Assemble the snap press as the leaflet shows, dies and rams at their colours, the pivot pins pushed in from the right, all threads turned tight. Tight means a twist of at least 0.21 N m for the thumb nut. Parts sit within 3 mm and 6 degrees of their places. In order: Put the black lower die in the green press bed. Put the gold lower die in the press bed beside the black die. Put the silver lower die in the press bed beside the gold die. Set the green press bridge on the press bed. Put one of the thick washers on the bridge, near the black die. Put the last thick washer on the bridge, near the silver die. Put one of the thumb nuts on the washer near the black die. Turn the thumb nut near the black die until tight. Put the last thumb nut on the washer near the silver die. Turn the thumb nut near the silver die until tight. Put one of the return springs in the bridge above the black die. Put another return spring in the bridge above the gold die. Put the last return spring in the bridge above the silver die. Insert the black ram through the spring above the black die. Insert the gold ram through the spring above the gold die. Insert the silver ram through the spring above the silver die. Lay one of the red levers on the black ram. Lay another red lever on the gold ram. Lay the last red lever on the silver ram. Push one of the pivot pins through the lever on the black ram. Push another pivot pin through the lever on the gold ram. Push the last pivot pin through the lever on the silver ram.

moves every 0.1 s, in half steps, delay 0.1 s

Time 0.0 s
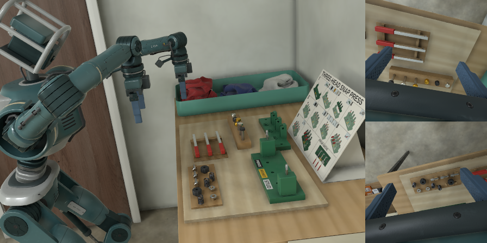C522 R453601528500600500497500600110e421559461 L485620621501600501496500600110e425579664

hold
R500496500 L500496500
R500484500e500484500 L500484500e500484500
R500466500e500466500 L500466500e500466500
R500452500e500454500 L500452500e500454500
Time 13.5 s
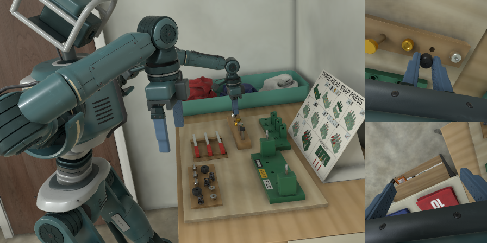C522 R485578430500600500521500598110e428545387 L538655644501600501490499599020e466581637

L518458400500462500500
L519466392498460501500
L520476390498460501500
L521482392498462501500
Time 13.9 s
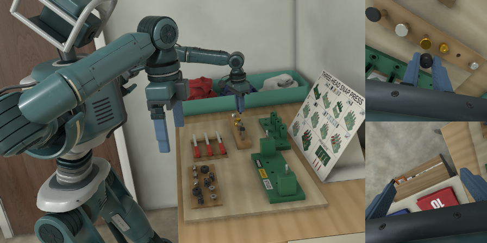C522 R485578430500600500521500598110e428545387 L542646623500600501463499593020e468578636

L521484392498462501500
L522482389500460500500
L520484390500460500500e548496465
L520484390500460500500e550494460
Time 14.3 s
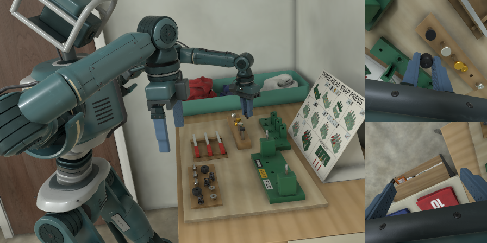C522 R485578430500600500521500598110e428545387 L547643597500600501435499576020e479579628

L519484392498462501500e550500455
L521484392498464501500
L521484396500462500500
L519488401500460500500
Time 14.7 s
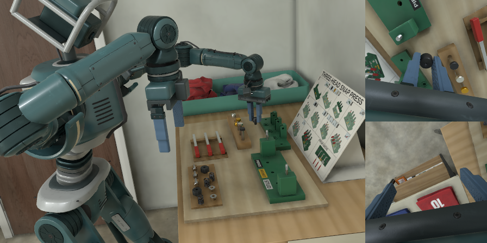C522 R485578430500600500521500598110e429545387 L551640577500600501419499559020e488579620

L517494402500460500500
L515504412500462500500
L512522435499474498500
L508538459499486498500
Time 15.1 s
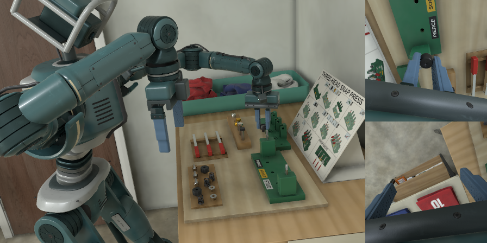C522 R485578430500600500521500598110e429545387 L554639557500600501406499533020e498580607

L503550483
L502554495e504516489
L502554499500500500500
L500554500
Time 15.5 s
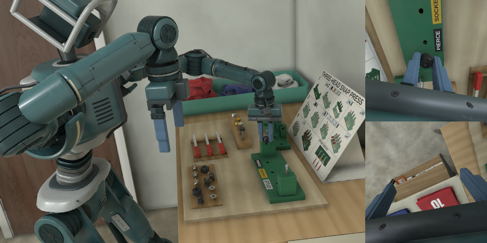C522 R485578430500600500521500598110e428545387 L555650553500600501405500530020e500584603

L500554500
L500554500
L500544500
L500534500
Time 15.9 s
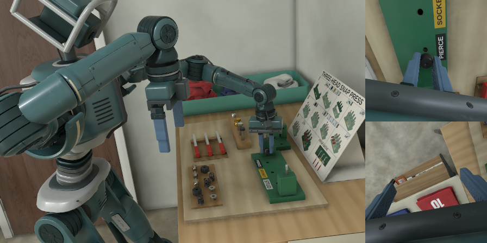C522 R485578430500600500521500598110e428545387 L555661553500600501405500530020e500589601

L500516500
hold
hold
hold
L503506501
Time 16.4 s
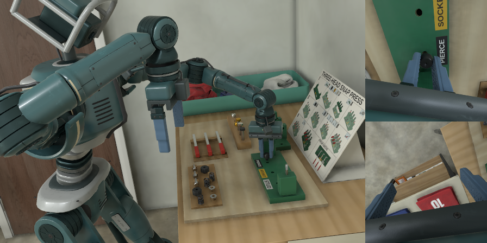C522 R485578430500600500521500598110e428545387 L555665553500600501405500530020e500591600

L504512500
L502518499
L502518499
L500520500
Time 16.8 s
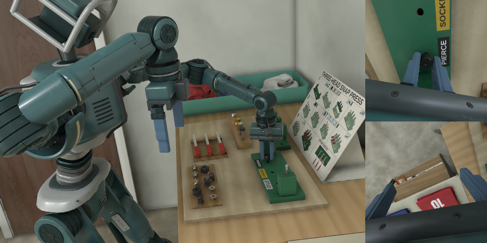C522 R485578430500600500521500598110e428545387 L556667553500600501405500530020e500593599

L500518500
L500510500
hold
L500502500
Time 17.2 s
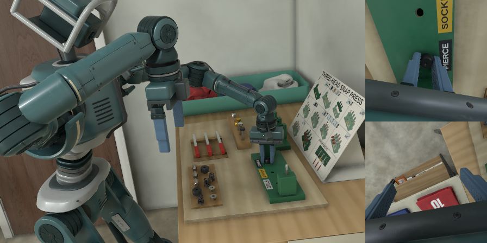C522 R485578430500600500521500598110e428545387 L556670553500600501405500530020e500594598

hold
L500502500500500500513
hold
hold
hold
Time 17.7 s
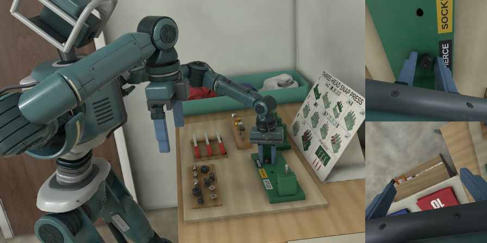C522 R485578430500600500521500598110e428545387 L556670553500600501405500530033e500594598

hold
hold
L500488500
L500472500
L500444500e503470512
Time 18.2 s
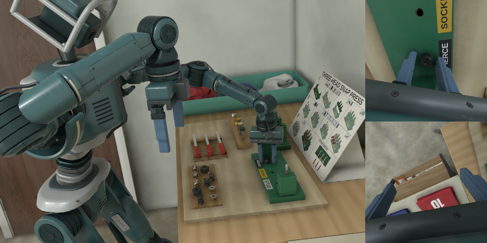C522 R485578430500600500521500598110e428545387 L556669553500600501405500530033e500594598

L499422503e498462521
L495410518500506500500e493456532
L492408536500516500503
L487424559501526502500
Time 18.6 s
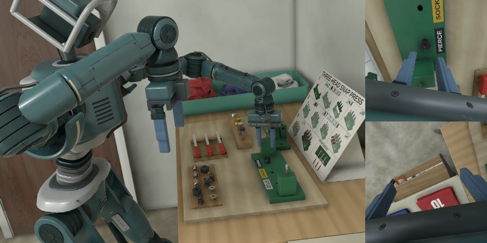C522 R485578430500600500521500598110e428545387 L555650557501600501406501535036e498584605

L484444575501532502500
L482472585500540500500
L481494590500546500500
L478508598501544502500
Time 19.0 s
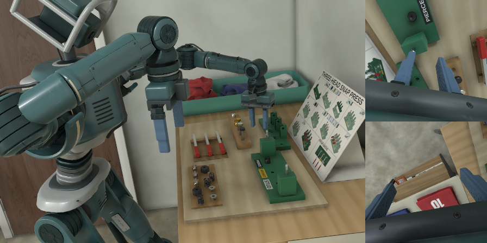C522 R485578430500600500521500598110e428545387 L552642572501600501418500557036e492581615

L477514600501540502500
L477516605500540500500
L477516605500540500500e448490545
L477516605500542500500
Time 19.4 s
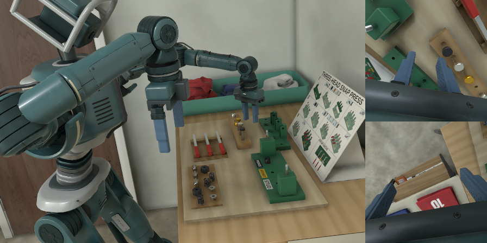C522 R485578430500600500521500598110e428545387 L547645594500600501439500579036e482580626

L479516604500542500500
L478518607500544500500
L475518606500544500500
L478518602502544499500
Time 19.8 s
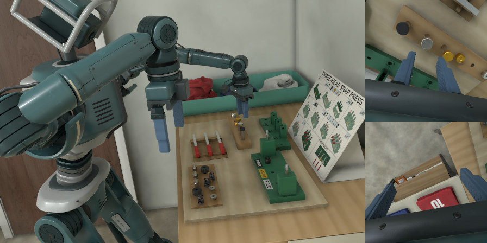C522 R485578430500600500521500598110e428545387 L542648616500600500466500594036e471579634

L478522598503544501500
L486534575500534500500
L490544551500520500500
L496542524502510499500
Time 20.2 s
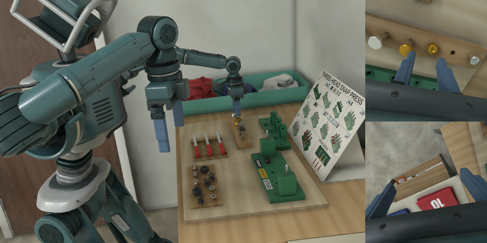C522 R485578430500600500521500598110e428545387 L538656635500600500494500600036e466580637

L497532508
L500516500
L500506500
hold
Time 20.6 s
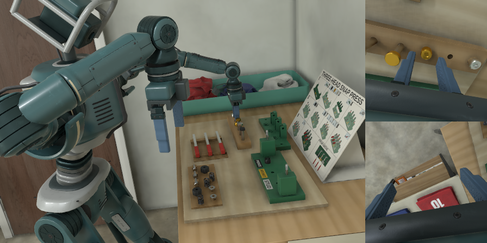C522 R485578430500600500521500598110e428545387 L537660636500600501495499600036e466581637

hold
L500506500
L500516500
L500526500
L500530500
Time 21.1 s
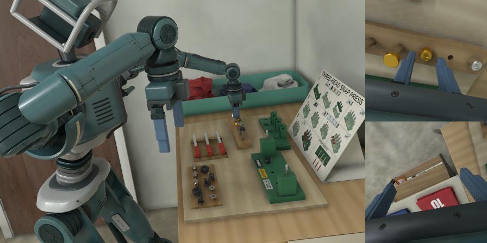C522 R485578430500600500521500598110e428545387 L537662636500600501495499600036e467581636

L500528500
L501518502
L500510500
hold
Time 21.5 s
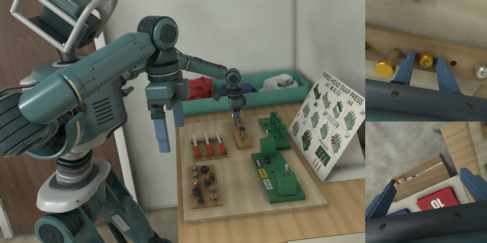C522 R485578430500600500521500598110e428545387 L537667636500600501495499600036e468583635

L500500500
L500500500500500500463
hold
L500500500
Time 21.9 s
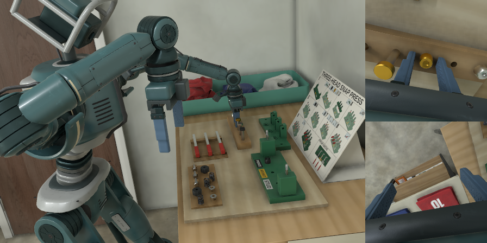C522 R485578430500600500521500598110e428545387 L537667636500600501495499600033e468583635

hold
hold
hold
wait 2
L500486500
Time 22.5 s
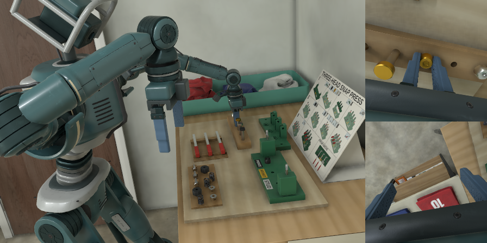C522 R485578430500600500521500598110e428545387 L537668636500600501495499600020e468583635

L500470500
L500442500
L500420496
L506418469e494474507
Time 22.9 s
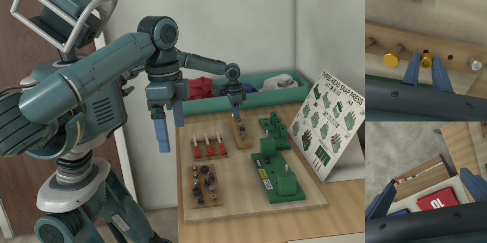C522 R485578430500600500521500598110e428545387 L537659636501600501495499600020e466581636

L511428438
L518454413
R500502500 L519478397
L520488390
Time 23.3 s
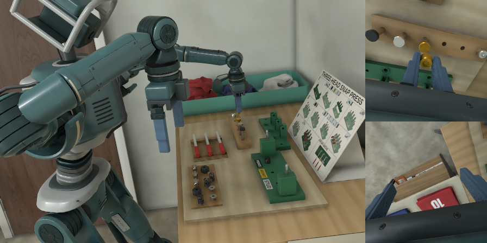C522 R485578430500600500521500598110e429545387 L540646622500600501495499600020e466577637

L520490390
L520490390
L520490390498500501500
L520490390
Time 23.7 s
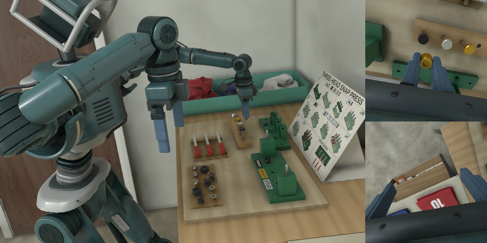C522 R485578430500600500521500598110e428545387 L545644599501600501495499600020e476579631

L520490390e554500454
L520490390e557498446
L521492392e556502439
L520508394e555508433
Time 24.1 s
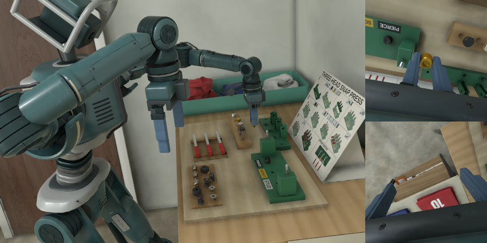C522 R485578430500600500521500598110e429546387 L549642575500600501495499600020e487580621

L520526399
L520538399
L519546401
L517552407
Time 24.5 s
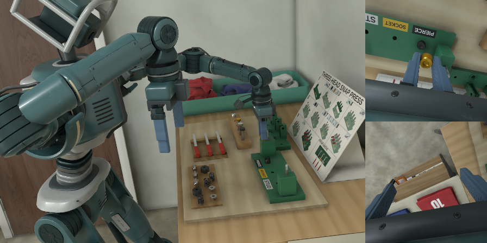C522 R485578430500600500521500598110e428545387 L553648553500600501495499600020e498583606

L517552416
L511552438
L507550462
L504542485e503514479
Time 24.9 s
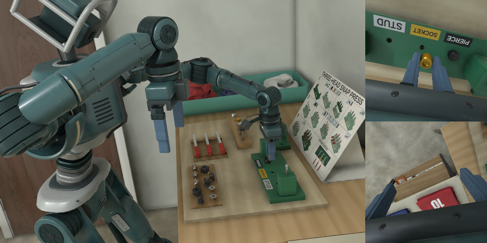C522 R485578430500600500521500598110e428545387 L556660537500600501495499600020e504590588

L501532493
L501516497
L500506500
hold
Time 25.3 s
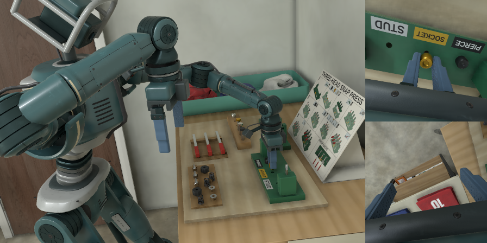C522 R485578430500600500521500598110e428546387 L557665536501600501495499600020e504592587

hold
hold
L500506500
L500512500
L500516500
